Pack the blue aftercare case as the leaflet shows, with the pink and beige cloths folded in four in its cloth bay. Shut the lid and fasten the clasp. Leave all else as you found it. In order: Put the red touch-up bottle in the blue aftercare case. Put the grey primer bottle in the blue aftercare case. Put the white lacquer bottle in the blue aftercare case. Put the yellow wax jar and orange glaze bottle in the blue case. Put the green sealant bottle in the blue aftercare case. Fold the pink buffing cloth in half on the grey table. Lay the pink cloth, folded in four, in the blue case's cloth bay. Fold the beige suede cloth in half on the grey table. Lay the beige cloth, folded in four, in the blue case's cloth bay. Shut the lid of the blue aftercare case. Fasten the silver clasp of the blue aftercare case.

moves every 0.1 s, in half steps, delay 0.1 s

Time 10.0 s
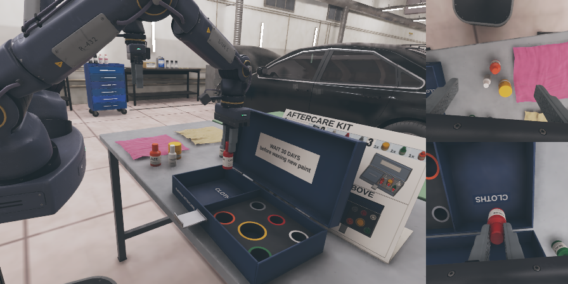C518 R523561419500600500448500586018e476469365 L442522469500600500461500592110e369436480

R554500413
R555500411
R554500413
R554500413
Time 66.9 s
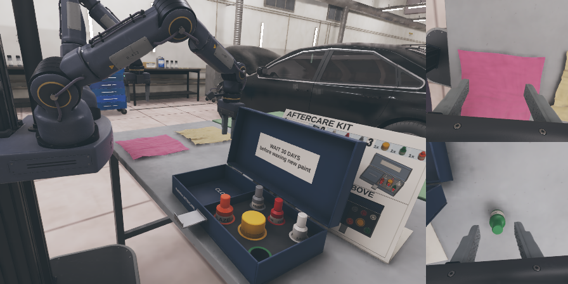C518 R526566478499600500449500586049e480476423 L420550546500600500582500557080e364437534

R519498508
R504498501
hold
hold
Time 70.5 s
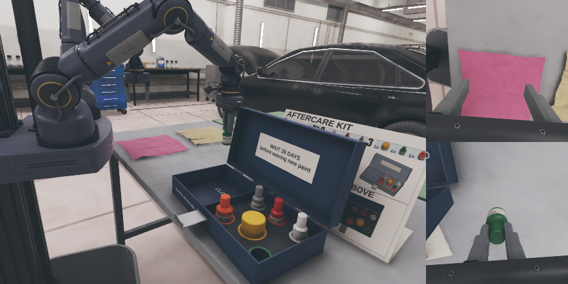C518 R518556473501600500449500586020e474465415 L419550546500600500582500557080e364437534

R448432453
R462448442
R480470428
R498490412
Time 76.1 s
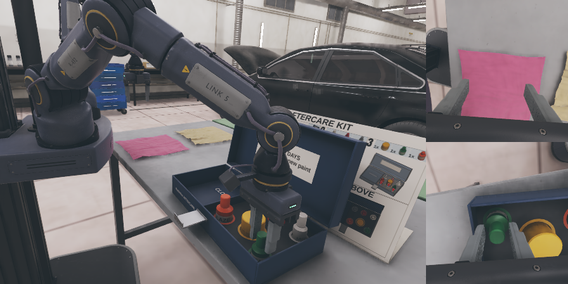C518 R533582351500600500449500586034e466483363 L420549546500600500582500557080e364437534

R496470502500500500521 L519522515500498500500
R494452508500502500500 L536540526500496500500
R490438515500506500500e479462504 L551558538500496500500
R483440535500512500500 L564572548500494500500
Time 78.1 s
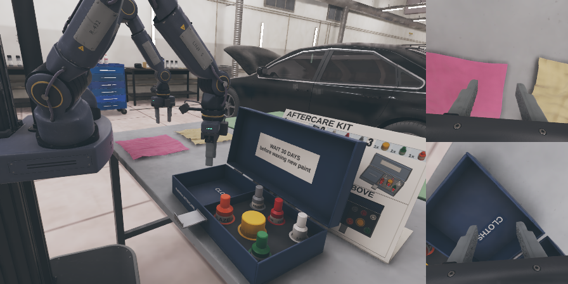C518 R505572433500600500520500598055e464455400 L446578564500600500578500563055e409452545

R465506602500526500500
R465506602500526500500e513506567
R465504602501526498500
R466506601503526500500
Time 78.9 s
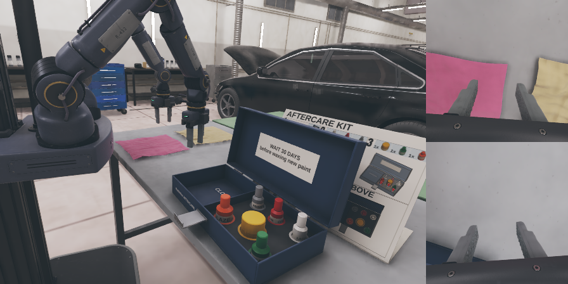C518 R490575478500600500556500583055e465459433 L446578564500600500578500563055e409452545

R466506598501526498500e490522574
R466506601501526498500
R467506599500524500500
R469506590500522500500
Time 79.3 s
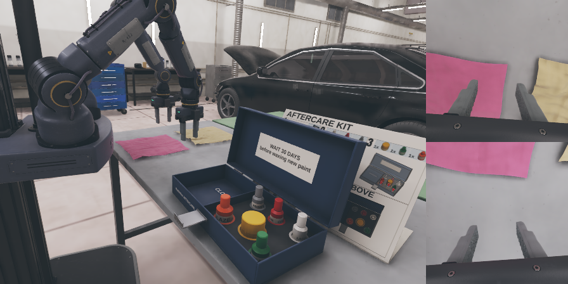C518 R483576500500600499571500570055e461464450 L446578564500600500578500563055e409452545

R473504578503520500500
R480502558503514500500
R487502536500510500500
R493500515
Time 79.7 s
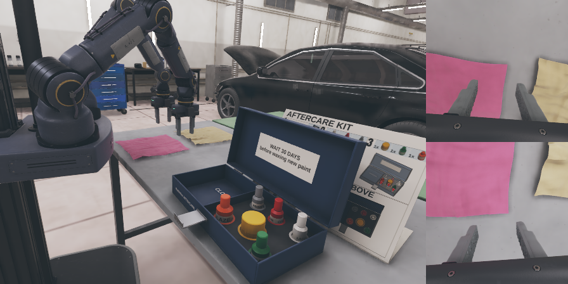C518 R478578516500600500580500560055e458468460 L446578564500600500578500563055e409452545

hold
hold
hold
hold
hold
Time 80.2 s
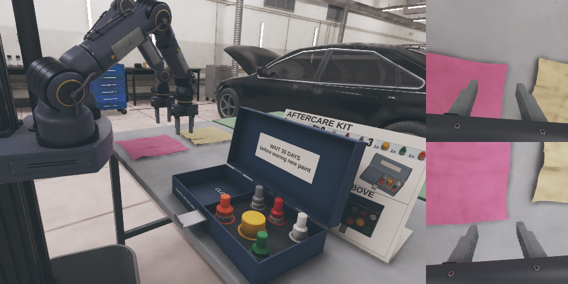C518 R477578517500600499581500559055e457468461 L446578564500600500578500563055e409452545

R499500494
R501500493
R501500496
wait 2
R497508498501500498477 L500508497500500500477
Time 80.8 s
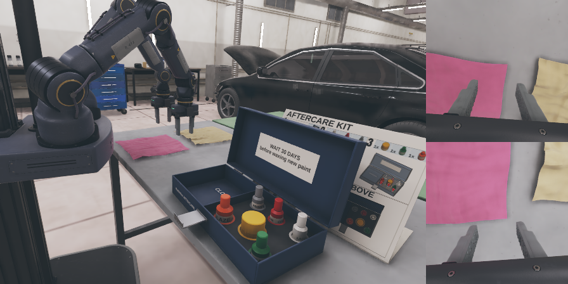C518 R478578517500600499581500559055e458468461 L446578564500600500578500563055e409452545

R497522498 L498522496
R498542496502498501500 L498540496
R498554496 L500554497500498500500
R498558496e515538517 L500556497
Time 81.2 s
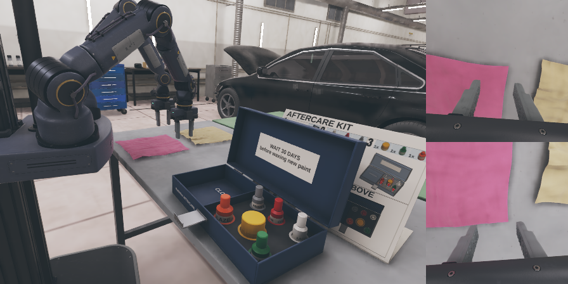C518 R477585516500600500580500560048e459473463 L445585564500600500577500563033e415458547

R497552498e513536516 L498550496
R497538498e508526512 L498538496
R497526498e505520509 L498526499
R500514497 L498514499
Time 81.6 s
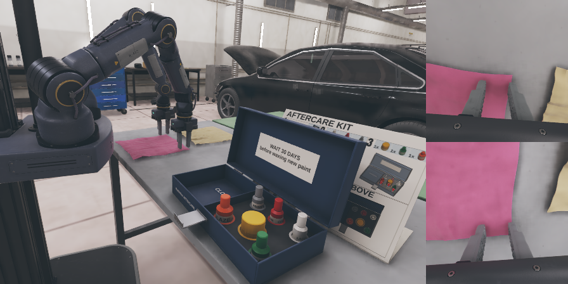C518 R477595516500600500580500560032e461479466 L445595563500600500577501564032e420464550

R500506497 L500506497
R500504497 L500502497
hold
hold
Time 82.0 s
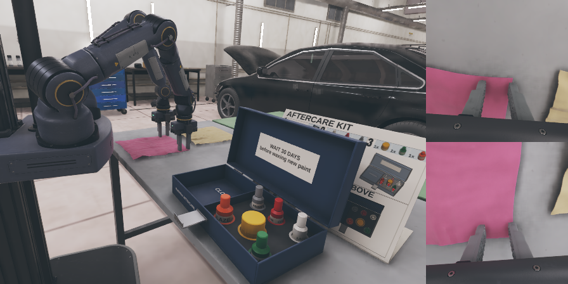C518 R477596516500600500580500560032e461479466 L445596564500600500577500564032e420465550

R500504497500500500490 L500502497500500500490
R500502497500500500490 L500502497500500500490
R500502497500500500490 L500502497500500500490
hold
R498502499500500500490
R498502499500500500490 L497502498500502500490
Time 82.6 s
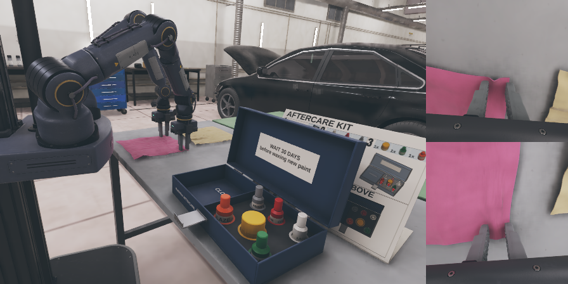C518 R477596516500600500580500560015e461479466 L446596564500600500577500564022e421465550

R498502499500500500494 L497502498500502500490
R498502496500502500494 L497502498500500500494
R498502496500502500495 L497502498500500500494
L497502498500500500495
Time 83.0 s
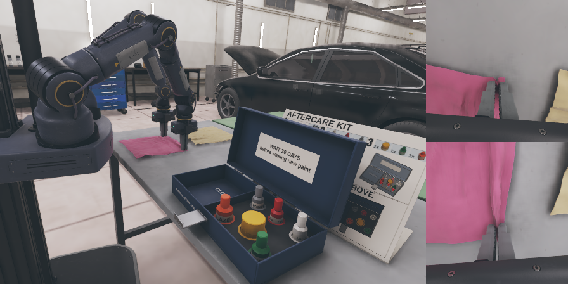C518 R477596516500600500581500559002e461479466 L446596564500600500577500563003e420465550

hold
L498502499
R500500497 L498500499
R501490496 L501490496
R505472494498498499500 L505472494
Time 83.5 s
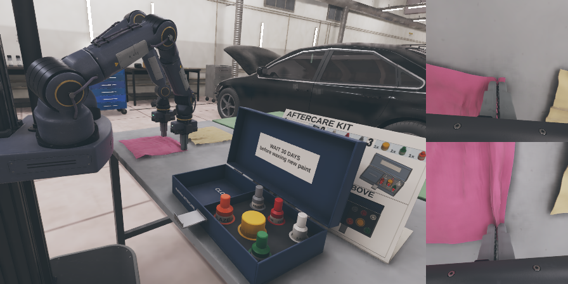C518 R477596516499600500581500559002e461479466 L446596563500600500577500564002e420464550

R512446492 L509444489
R517424488 L514422486500498500500
R524410483500498500500 L522410479
R533404481500496500500 L527404476500498500500
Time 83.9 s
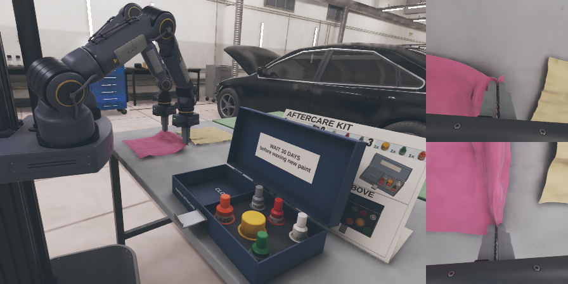C518 R480583515500600500580500560002e460469459 L449583561500600500577500564002e413454544

R540406478500496500500e507462449 L534406471e469456455
R546408475500496500500 L539408467500498500500
R551412474500494500500 L544410464500496500500
R554412474500494500500 L545412462500496500500
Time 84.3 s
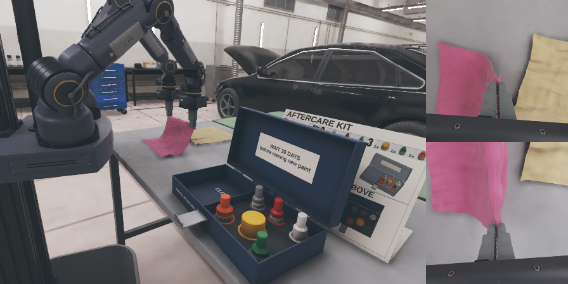C518 R490563510500600500578500563002e461462449 L457563555501600500576500565002e406445535

R556416471500494500500 L546418458500496500500
R561420469500494500500 L550420456500496500500
R567424467500492500500 L556424452500496500500
R571432465498492499500 L557432451500494500500
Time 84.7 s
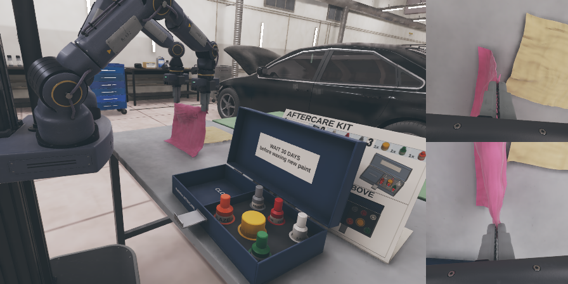C518 R503545504500600500575500566002e462459442 L468545546501600500574500568002e404442529

R574442462498492499500 L559444448500494500500
R571458459500494500500 L558458446500496500500
R556482455500494500500 L545480444500496500500
R532508454 L524508445
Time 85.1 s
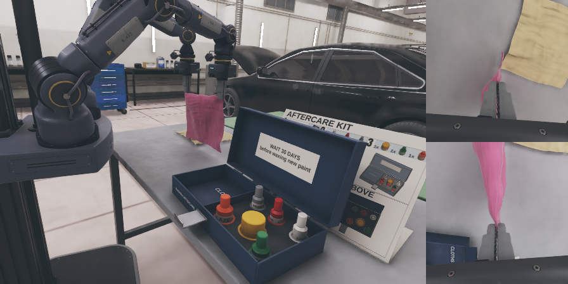C518 R519534495500600500571500570002e466462438 L481534535500600500571500571002e410444523

R499534453 L494536449
R475556452501498498500 L472556452
R459566455e497484459 L459566452e503500480
R453568453e499488463 L452570451e506500477
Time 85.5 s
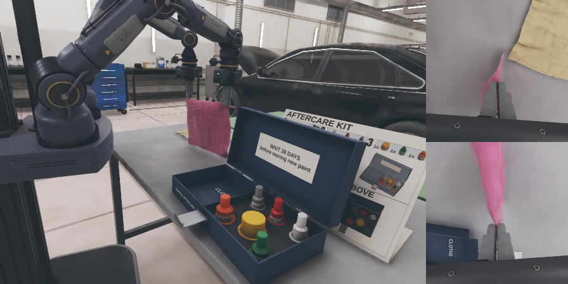C518 R518543485500600500570500571002e466458430 L479543524500600500570500571002e411444519

R450568450 L451568453
R449566449 L450566450
R445562446 L447562445
R447552445 L444552445
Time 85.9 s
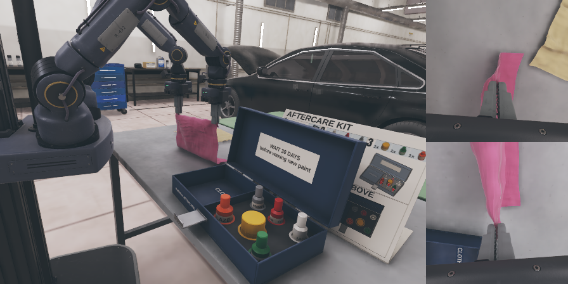C518 R507558474500600500570500571002e464455424 L468558513500600500570499571002e412444514

R440546440 L438544440
R439534439 L439534439
R434530435 L434532435
R434528435 L434528435
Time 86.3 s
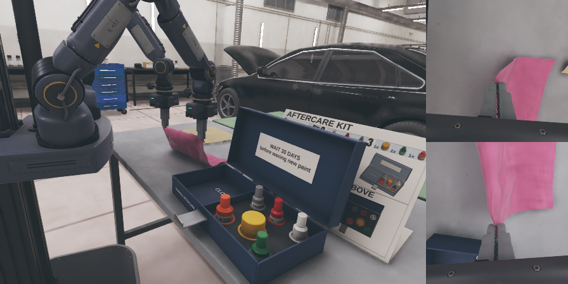C518 R494568461500600500570499572002e460451418 L455568499501600500570499571002e412443506

R439524439 L438524440
R445522446 L445522446
R460516460e492496484 L460516460
R475508477e499498489 L476510476
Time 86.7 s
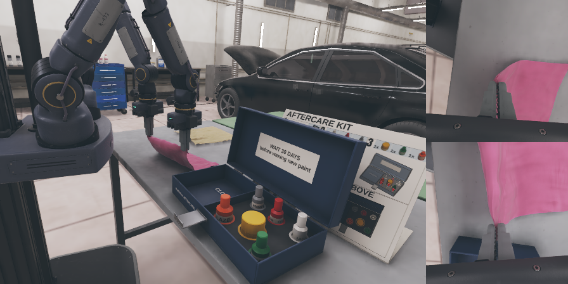C518 R482573449500600500570499571002e457448414 L443573487501600501570499571002e411443497

R486504489e499500494 L486504489
L494500498
hold
hold
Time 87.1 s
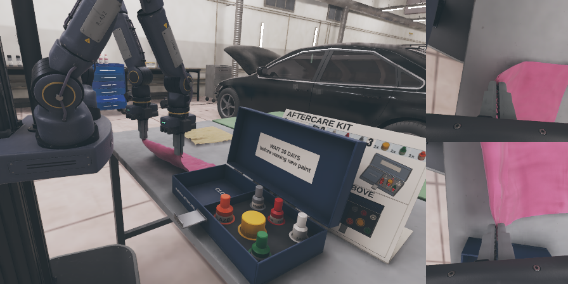C518 R480574446500600500570500571002e457448413 L441574485500600500570500571002e411444496

hold
hold
R498498503
hold
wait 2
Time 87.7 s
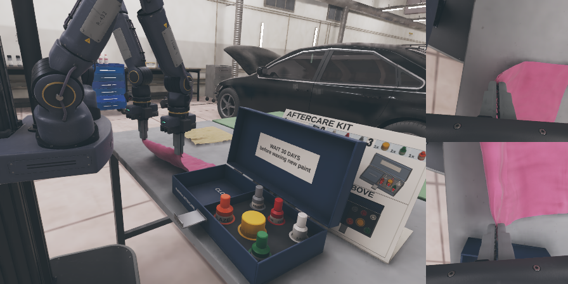C518 R480574447500600500570500571002e457448413 L441574485500600500570500571002e411444496

R505500509 L507500508
R515502517 L515502517
R528504530 L526506531
R539508541 L539508541500498500500
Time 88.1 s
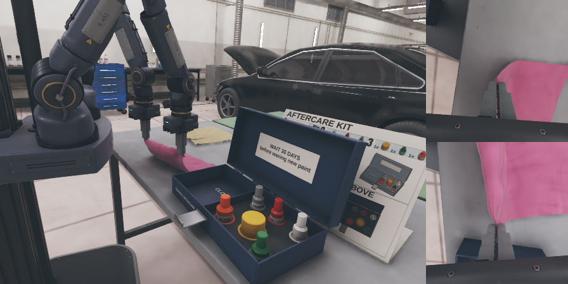C518 R483575450500600500570500572002e459450415 L444575488500600500570500571002e413445499

R549514551 L549514551
R552520554 L552522557
R550528555 L550528555e545532530
R547532550 L547530550e544534525
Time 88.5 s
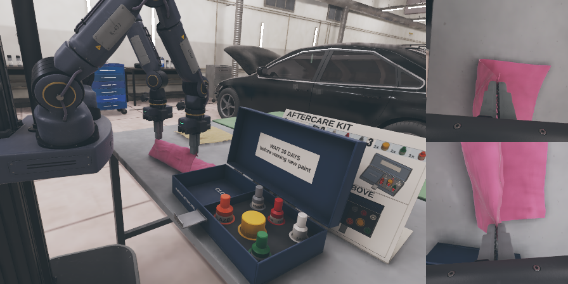C518 R495579462500600500570500571002e467458424 L455579500500600500570500572002e422450506

R545534546 L544534545e543538526
R539534541 L539536541e540538527
R529532534 L532534533e534536522
R521528525 L523528526e528530517
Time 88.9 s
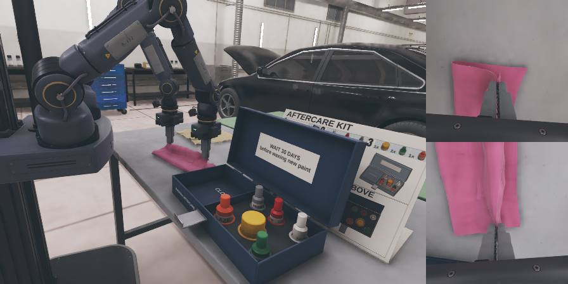C518 R503587471500600500570500571002e473468431 L464587509500600500570500572002e430458512

R516520515 L515518517e518520512
R510510510 L508510509e512514507
R502504504 L503504502e506508502
Le503504502
